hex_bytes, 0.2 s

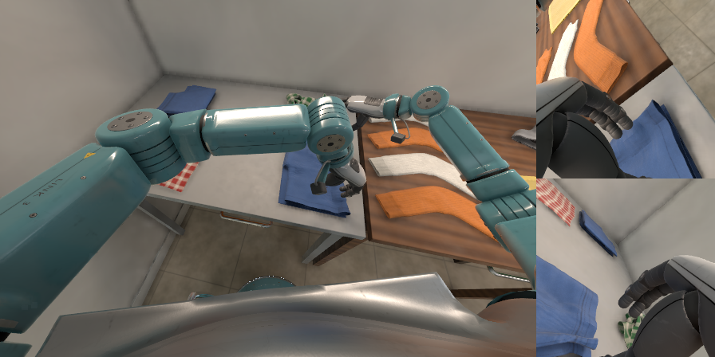R 231 394 470, -30 90 31, -78 -42 47, 57, tips 15 11 124, 21 83 125, 4 83 125. L 162 402 221, -17 98 9, -99 -17 1, 57, tips 15 -11 124, 21 -83 125, 4 -83 125. Base. Head -6 57. Camera 1303, 0 84 54, 100 0 0

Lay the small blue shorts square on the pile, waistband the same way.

8277C67A48947AB8F569580080080080080080080080080079F89B7F6829840753684800800800800800800800800800800800800800800
